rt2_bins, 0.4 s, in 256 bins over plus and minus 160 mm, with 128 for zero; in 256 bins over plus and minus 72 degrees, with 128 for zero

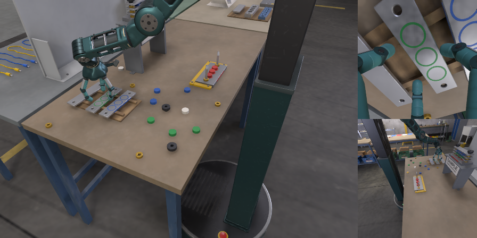R 537 135 840, 0 0 -100, -50 87 0, 75, tips 0 -46 153, 40 23 153, -39 23 153. Base. Camera -155 763 1442, 35 -68 -65, -89 -45 -2

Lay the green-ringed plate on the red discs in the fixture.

0 128 128 124 128 128 128 147 128 132 128 128 129 128 132 126 128 128 128 128
